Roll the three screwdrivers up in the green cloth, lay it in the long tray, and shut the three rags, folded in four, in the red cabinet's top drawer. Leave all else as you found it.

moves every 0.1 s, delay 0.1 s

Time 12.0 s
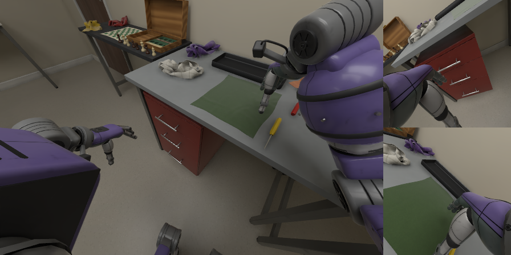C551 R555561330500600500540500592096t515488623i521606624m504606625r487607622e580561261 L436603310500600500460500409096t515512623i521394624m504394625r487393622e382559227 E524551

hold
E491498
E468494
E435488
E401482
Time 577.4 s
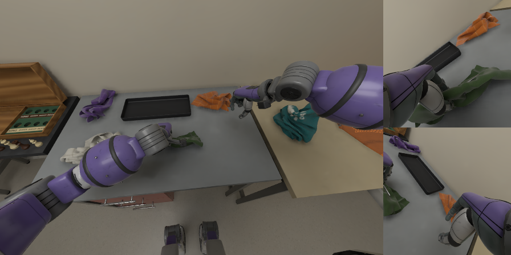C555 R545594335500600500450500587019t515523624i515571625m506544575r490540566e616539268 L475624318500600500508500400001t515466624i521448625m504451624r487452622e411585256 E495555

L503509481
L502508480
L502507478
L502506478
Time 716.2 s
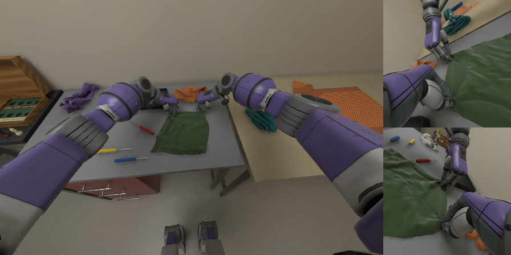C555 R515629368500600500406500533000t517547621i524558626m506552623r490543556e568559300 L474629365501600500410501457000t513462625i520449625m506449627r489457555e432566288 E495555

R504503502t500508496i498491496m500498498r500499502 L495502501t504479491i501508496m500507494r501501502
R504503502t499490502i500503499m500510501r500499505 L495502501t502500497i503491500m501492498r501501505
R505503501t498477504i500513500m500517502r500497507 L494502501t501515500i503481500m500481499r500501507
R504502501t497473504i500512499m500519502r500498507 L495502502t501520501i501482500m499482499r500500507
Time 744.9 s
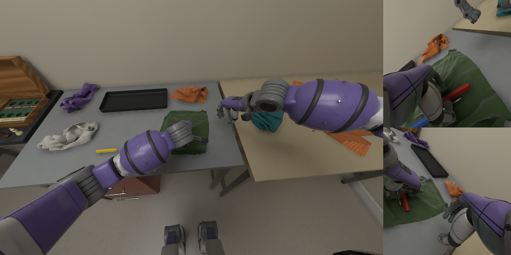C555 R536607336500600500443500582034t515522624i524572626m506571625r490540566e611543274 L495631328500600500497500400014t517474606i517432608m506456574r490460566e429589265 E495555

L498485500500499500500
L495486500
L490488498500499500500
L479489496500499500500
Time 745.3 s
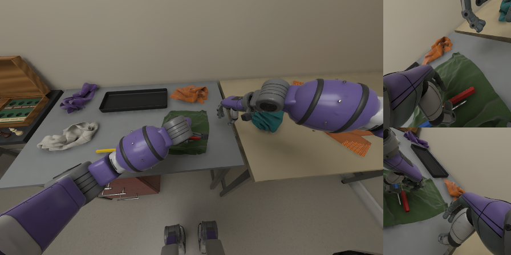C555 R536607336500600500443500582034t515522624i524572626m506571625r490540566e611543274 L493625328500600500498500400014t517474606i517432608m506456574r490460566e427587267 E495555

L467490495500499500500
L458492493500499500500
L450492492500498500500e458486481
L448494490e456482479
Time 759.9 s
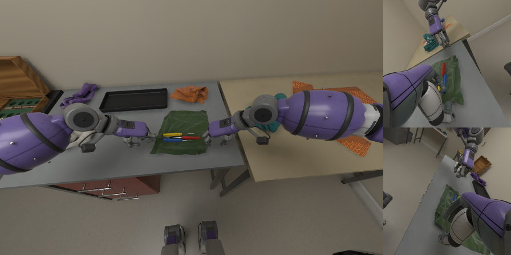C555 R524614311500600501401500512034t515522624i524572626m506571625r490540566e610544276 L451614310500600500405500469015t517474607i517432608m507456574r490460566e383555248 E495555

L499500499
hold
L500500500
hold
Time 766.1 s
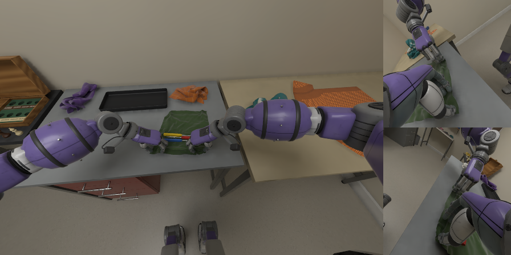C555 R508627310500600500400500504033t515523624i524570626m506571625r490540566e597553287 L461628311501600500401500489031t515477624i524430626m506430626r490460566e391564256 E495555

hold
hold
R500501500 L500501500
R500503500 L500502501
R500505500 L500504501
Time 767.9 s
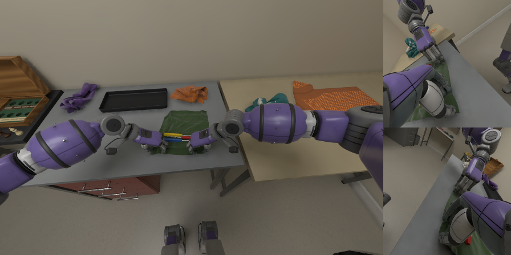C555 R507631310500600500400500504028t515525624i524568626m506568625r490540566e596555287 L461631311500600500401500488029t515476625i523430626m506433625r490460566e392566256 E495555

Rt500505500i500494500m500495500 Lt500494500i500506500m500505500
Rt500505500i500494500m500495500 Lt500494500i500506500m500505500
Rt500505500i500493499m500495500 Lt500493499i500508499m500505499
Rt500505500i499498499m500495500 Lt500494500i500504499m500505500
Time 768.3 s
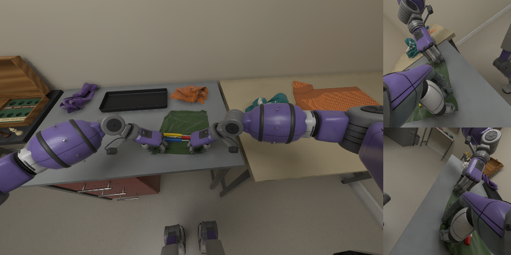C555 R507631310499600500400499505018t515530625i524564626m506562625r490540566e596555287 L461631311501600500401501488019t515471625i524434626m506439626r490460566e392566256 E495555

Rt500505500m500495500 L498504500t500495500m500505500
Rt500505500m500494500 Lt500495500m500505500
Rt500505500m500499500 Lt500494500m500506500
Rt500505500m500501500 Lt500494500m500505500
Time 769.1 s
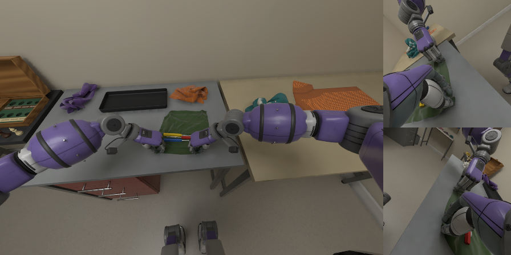C555 R507631310500600500400500504006t516540626i523562625m506560626r490540566e595555287 L461630312501600500401501488002t514461626i524438625m506448626r490460566e392566256 E495555

Rt501511496i500495499m500494498r500500499 Lt502489496i499505499m499507498r500500499
Rt502518492i499490497m499490496r500500497 Lt503481491i499509497m499512495r500500497
Rt503524488i498487496m499487494 Lt503476488i498512496m499514493
R501503500r500500497 L500503500r500500497
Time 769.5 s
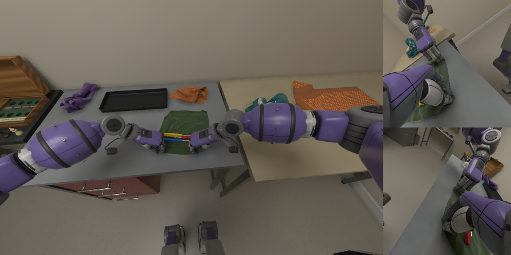C555 R507631310500600500400500504000t515547624i524561625m506558625r490540565e596555287 L461631311501600500401501489000t516453624i523441625m506450625r490460565e392566256 E495555

R500503500t502520489r500500497 Lr500500497
Rt502521489
R500503500r500500497 L501502500m501506496r500500497
R499503500 Lt502485492
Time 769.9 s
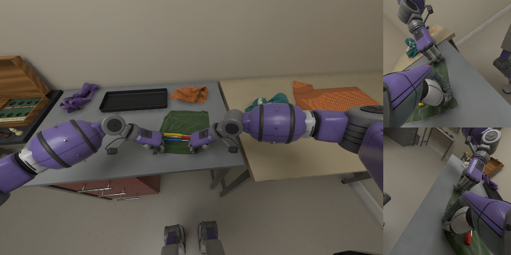C555 R507631310500600500400500505000t515548623i523560625m506556624r490540561e595555287 L461631311501600500401501488000t516447621i523441625m504458621r490460561e392566256 E495555

Rr500501497 L501502500m500503498r500499497
R499503500 L501502500
R499503500r500501498 L501502500r500499498
R498503500r500501499 L501502500t501484492i498510496r500499498
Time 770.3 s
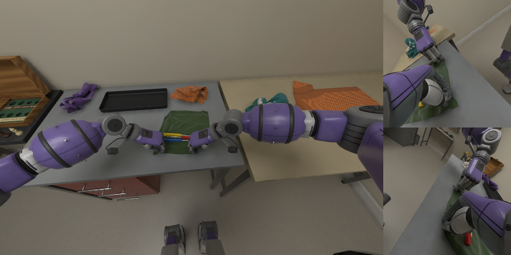C555 R507631310500600500400500505000t515548623i523560625m506556624r490541558e595555287 L462631311501600500401501488000t517447621i523441625m506459620r490459558e392566256 E495555

Rr500501499 L501502500r500499499
R499503499r500501499 L501502500r500498499
Rr500501499 L501502500
hold
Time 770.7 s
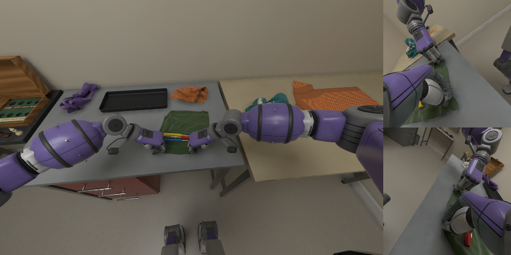C555 R506631310500600500400500505000t515548623i523560625m506556624r490542556e595555287 L462631311501600500401501488000t517447621i523441625m506459620r490458556e392566256 E495555

hold
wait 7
R500499500499500500500 L500499500499500501500
R500495501497500500500 L500495501497501500500
R499491503496500499500 L500490503496502500500
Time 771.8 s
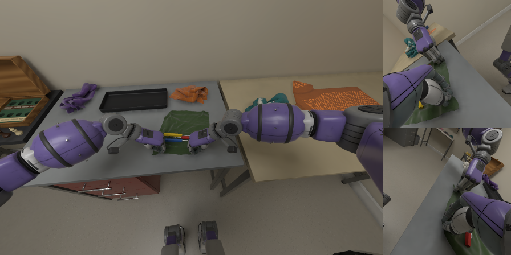C555 R506630310500600499400500505000t515548623i523560625m506555624r490543556e595555287 L462630311500600499401500489000t517447621i523440625m506459621r490457556e393566257 E495555

R499488504495499499500 L500488504495502500500i498511496
R500487505495500499500 L500487506495501500500
R501488506495500500500e497491505 L500488507495501499500
R501490507493500500500 L500489508493502499500m499502499
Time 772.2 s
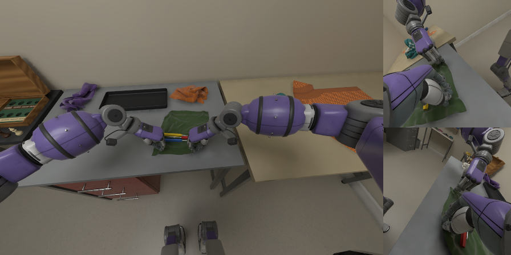C555 R506625312501600492400501504000t515548623i523560625m506555624r490543556e594553289 L462625313501600492400500491000t517447621i524440625m506459621r490457556e394565260 E495555

R500490509491500499500 L500490510491502499500
R499491512490500499500 L500492512490502499500
R500491514491500499500 L500492514491502499500t502491495i498510497m501500500r500500499
R500494513492500499500 L501494513492502499500t501500499i499505499m501496502r500499498
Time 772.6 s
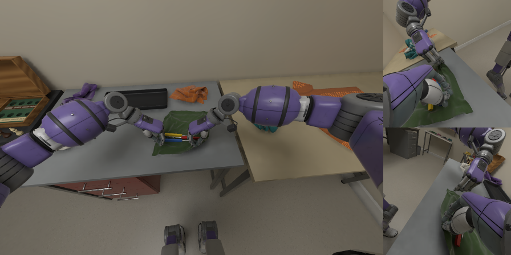C555 R506621316502598479400502504000t515548623i523560625m506555624r490543556e591552292 L463621317502598479400501494000t515444620i523440625m504460620r490457556e398565267 E495555

R500496510494500500500 L501495510494501500500t500508502i500501500m501493503
R500498505497500500500 L500498505497500500500t498508502i500501500m501493503r500501501
Lt498507502i500501500m501493504r500502503
R500500500 L500500499r500502504
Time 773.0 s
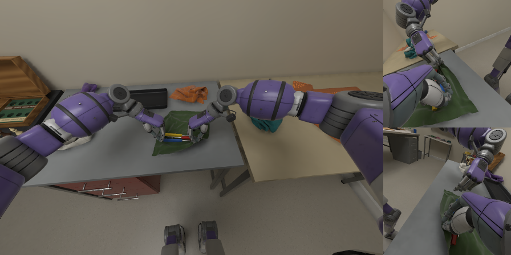C555 R506620319502596472400503504000t515548623i523560625m506555624r490543556e587552294 L463620320503596472400501495000t517447620i524439626m505458621r490457555e403564272 E495555

Lt498506502m500493504r500501504
hold
Lm500494503r500500502
hold
hold
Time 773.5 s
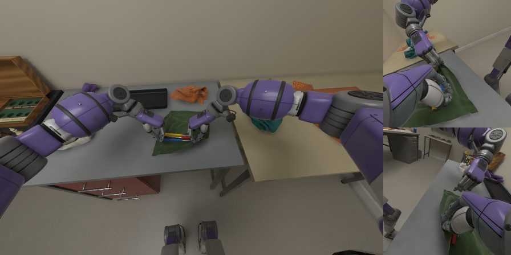C555 R506620319502596473400503504000t515548623i523560625m506555624r490543556e587552294 L463620320502596473400501495000t517450621i524439626m505455622r490458560e403564272 E495555

hold
Li500502499
hold
hold
Li499501500
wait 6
R499502497502500500500 L501502495503500500500t498505501i500501499m500494502r500501501
R497504494505500500500 L501504490507499501500t498514503i500496500m500487504r500501503
R496506491508500501500 L501506485510498501500t498523503i500491500m500479504r500501505
R495507490509500501500 L501507483512498501500t498526502i500489500m500477503r500501505
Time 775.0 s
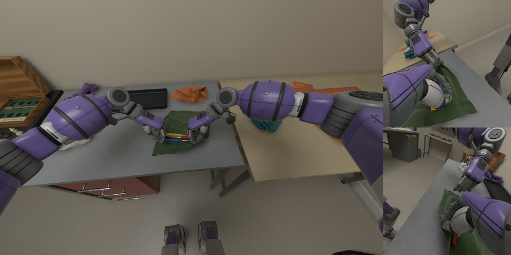C555 R506621318502597476400503504000t515548623i523560625m506555624r490543556e588552293 L463621318502597477400501494000t517453622i524439625m505451623r490459561e400564269 E495555

R495507490510500501500 L502507484513497501500m500485500e481497478
R495507491510500501500 L502507486513497501500r500500501
R496506492508500501500e504499498 L501507490509498501500m501498499
R496506493505500501500e501499499 L501507494505500500500
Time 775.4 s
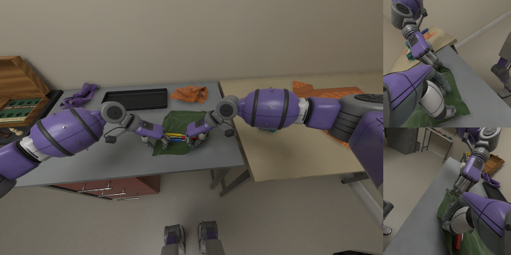C555 R504623314501599490400501504000t515548623i523560625m506555624r490543556e591552291 L464623313501600495400500491034t515478624i524429625m505428626r490460566e393563260 E495555

R497506495504500501500 L501507497502500500500t500500501
R497506495503500500500 L501507498t500499501
R497506496503500500500 L500507497
R497505497503500500500 L500506498
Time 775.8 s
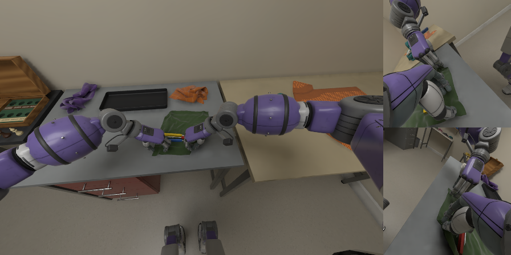C555 R502626312500600496400500504000t515548623i523560625m506555624r490543556e591553291 L464627311500600500400500490035t515479624i524428625m506428625r490460566e392564258 E495555

R499504498502500500500 L500505499
R499503499 L501503500
R500502499501500500500
hold
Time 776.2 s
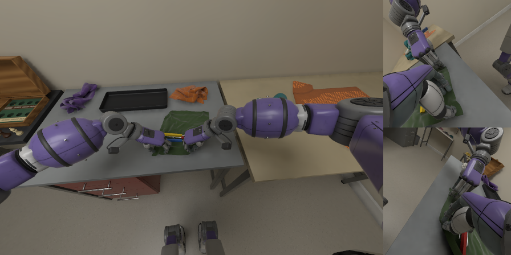C555 R502628311500600499400500504000t515548623i523560625m506555624r490543556e591554291 L464629310500600500400500490035t515478625i524428625m506428625r490460566e392565257 E495555

hold
hold
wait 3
L500502500
L500503500
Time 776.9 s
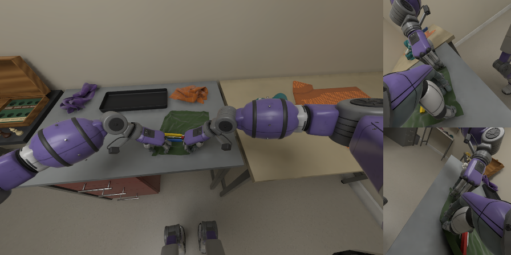C555 R502628311500600500400500504000t515548623i523560625m506555624r490543556e591554291 L464629310500600500400500490035t515478625i524428625m506428625r490460566e392565257 E495555

L500504500
L500504500
L500505500
L500505500
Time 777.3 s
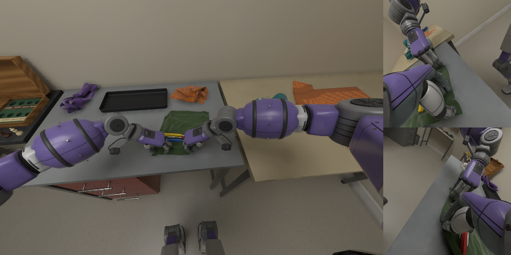C555 R502628311500600500400500504000t515548623i523560625m506555624r490543556e591554291 L464630311500600500400500490035t515478625i524428625m506428625r490460566e393566257 E495555

L500504500
L500504499
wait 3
Lt500495500i500504500m500505500
hold
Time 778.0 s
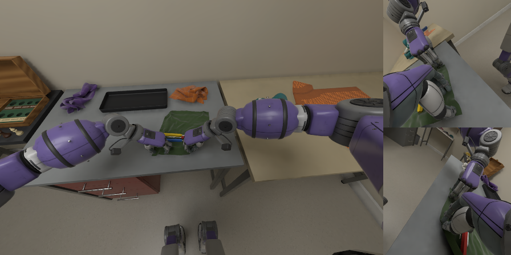C555 R502628311500600500400500504000t515548623i523560625m506555624r490543556e591554291 L464631311500600500401500490035t515478625i524429625m506428625r490460566e393566257 E495555

Lt500494500i500504500m500505500
Lt500494499i500504500m500505500
Lt500494499i500504500m500505500
Lt500494500i500504500m500505500
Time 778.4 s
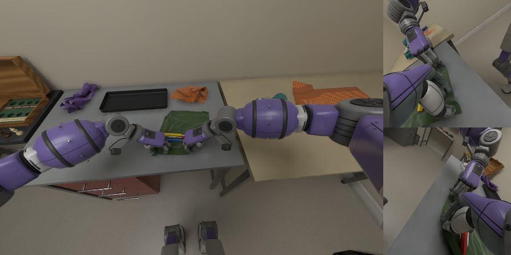C555 R502628311500600500400500504000t515548623i523560625m506555624r490543556e591554291 L464631311500600500401500490027t515476625i524433625m506434625r490460566e393566257 E495555

Li500504500m500505500
Lt500496500i500504500m500505500
Lt500495500i500504500m500505500
Lt500494500i500504500m500505500
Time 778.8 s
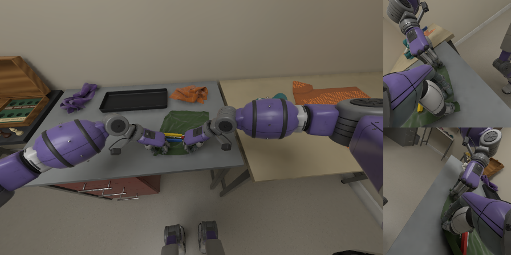C555 R502628311500600500400500504000t515548623i523560625m506555624r490543556e591554291 L464631311500600500401500490016t515471625i524438625m506441625r490460566e393566257 E495555

Lt500494500i500504500m500505500
Lt500493499i500504500m500505500
Lt500492499i500505500m500506500
Lt500493499i500505500m500506499
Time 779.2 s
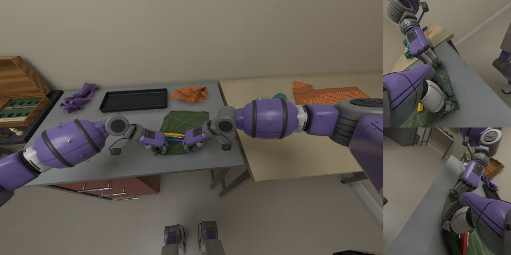C555 R502628311500600500400500504000t515548623i523560625m506555624r490543556e591554291 L464631311500600500401500490007t515468625i524443625m506447626r490460566e393566257 E495555

Lt500494500i500505500m500505500
Lt500494500i500505500
Lt500499499i500505499
Lt501491498i499503499m500504498
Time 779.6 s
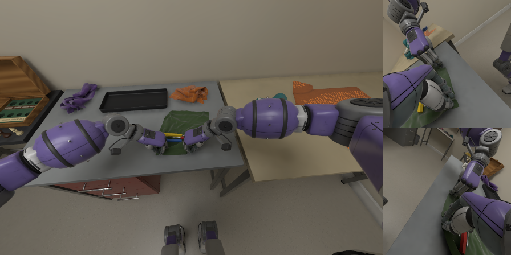C555 R502628311500600500400500504000t515548623i523560625m506555624r490543556e591554291 L464631311500600500401500490000t515464626i524449626m506451626r490460566e393566257 E495555

Lt502481493i497507497m499509495r500500498
Lt503472489i496510496m498512493r500500497
Lt503469487i496512495m497514492r500500497
Lr500500497
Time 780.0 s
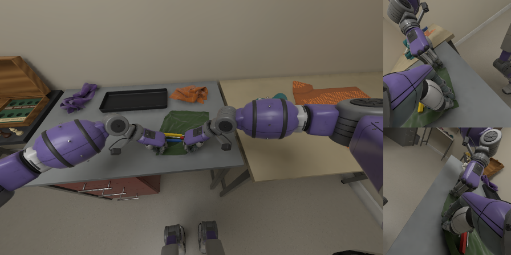C555 R502628311500600500400500504000t515548623i523560625m506555624r490543556e591554291 L464631311500600500401500490000t515463625i523450625m507452626r490460564e393566257 E495555

Lr500500497
Li498513494r500500497
Lr500500497
Lr500499497
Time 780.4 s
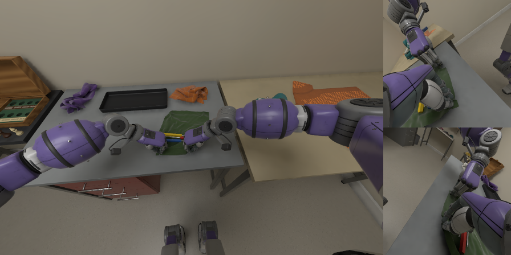C555 R502628311500600500400500504000t515548623i523560625m506555624r490543556e591554291 L464631311500600500401500490000t515463625i521450625m507452626r490460560e393566257 E495555

hold
Lr500499498
Lr500499499
Lr500499499
Lr500499499
Lr500499499
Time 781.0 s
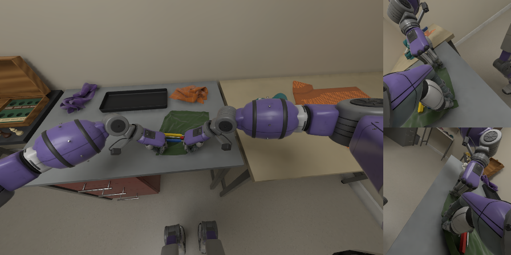C555 R502628311500600500400500504000t515548623i523560625m506555624r490543556e591554291 L464631311500600500401500490000t515463625i521450625m507452626r490458556e393566257 E495555

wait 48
R500498501499500500500 L499500500498500500500
R501496502497500500500 L499496501497500500500
R502493503496501500500 L500490504496499500500
R502492503496501500500 L501487505496499500500
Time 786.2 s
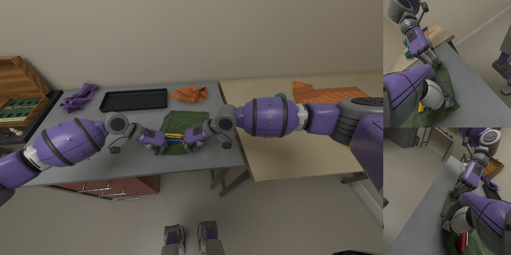C555 R502627311500600497400500505000t515548623i523560625m506555624r490543556e591553291 L464630311500600498401500490000t515463625i521450625m507452626r490457556e393566258 E495555

R502492504496501499500 L501487507496499500500
R502493505495501499500 L501488507495499499500
R501493508494501499500 L501488510493499499500
R501492510493502499500 L501489511492499500500
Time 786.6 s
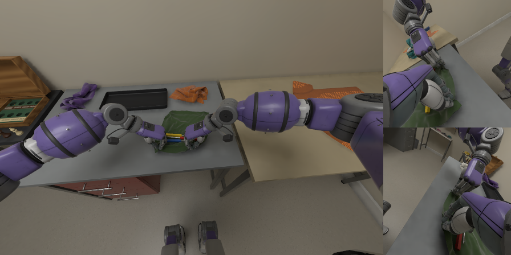C555 R503624313501600491400502506000t515548623i523560625m506555624r490543556e591552292 L465624313501600491401500488000t515463625i521450625m507452626r490457556e394565261 E495555

R501491512492502499500 L500490514492498500500
R501492513492502499500 L500492515492498500500
R501496514492502499500 L500495516492498500500
R500499515492502499500 L500498515492498500500
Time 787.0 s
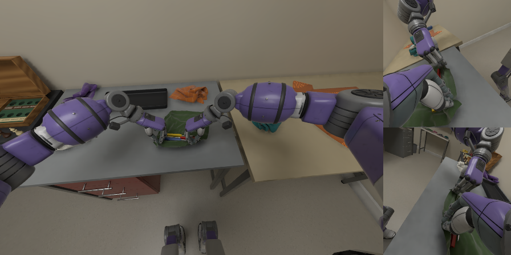C555 R503620318502598479400504509000t515548623i523560625m506555624r490543556e589551294 L465620319502598479401499486000t515462625i521450625m507452626r490457556e399564268 E495555

R500501516492501499500 L500501516492498500500
R500502516492501499500e484501509 L500502516492499500500
R501503516492502499500 L501503516493499500500
R501504516492502499500 L501504516493498500500
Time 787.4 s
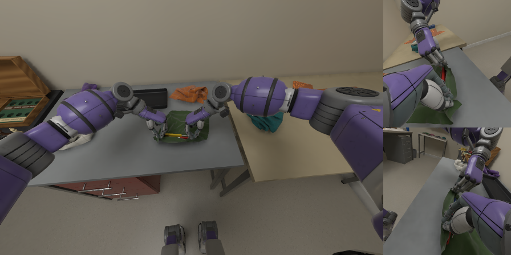C555 R503620324503595468401506510000t515549623i523560625m506554623r490543556e583552297 L465620325503594467401497484000t515462625i521450625m507452626r490457556e406564275 E495555

R500505515493501498500t503518491 L500505515494498500500
R500506513494501498500 L500506513494499501500
R500507513494502499500 L500506512495499501500
R500508512494502499500 L501507511496499501500
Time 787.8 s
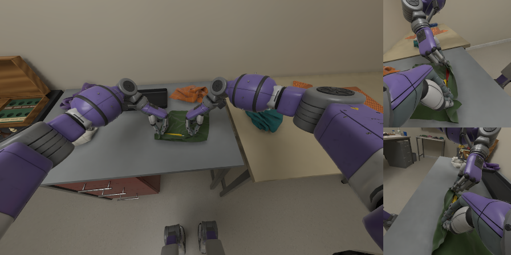C555 R504622330503591458401509511000t515551622i524560625m506553623r490543556e575554300 L465622331503591458402495482000t515462625i521450625m507452626r490457556e414564281 E495555

R500510511495501498500 L500509510496498500500
R500510509495501499500 L500509509496498500500
R500509506496501499500 L500508507497499501500
R500507504497501499500 L501506504498500501500
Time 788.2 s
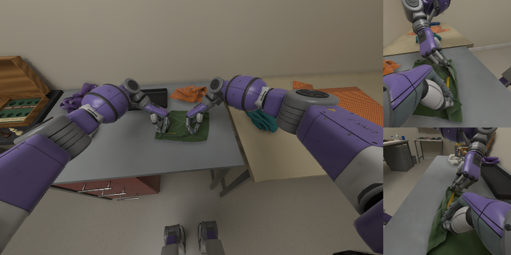C555 R504626334504587450401511513000t515551622i524560625m506553623r490543556e566557301 L465626335504588453402494480000t515462625i521450625m507452626r490457556e423564286 E495555

L500503502
R500501501
hold
hold
